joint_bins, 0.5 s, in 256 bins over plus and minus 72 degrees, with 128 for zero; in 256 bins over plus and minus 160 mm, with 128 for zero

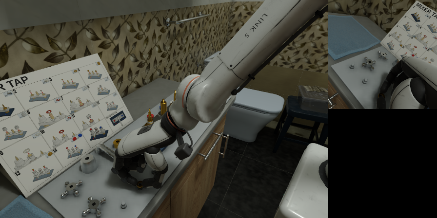R joints -35 12 132 145 4 -139, 472 329 22, -4 10 -99, 87 49 2, 2, tips 24 48 155, 26 81 157, 9 62 96, -14 57 85, -30 57 77. Torso joints 519. Base. Camera 192 515 453, 60 -61 -52, -72 -69 -2

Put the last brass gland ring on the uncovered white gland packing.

129 126 128 94 128 160 0 128 128 128 128 128 128 128 129 126 127 129 127 128 128 127 126 128 128 128
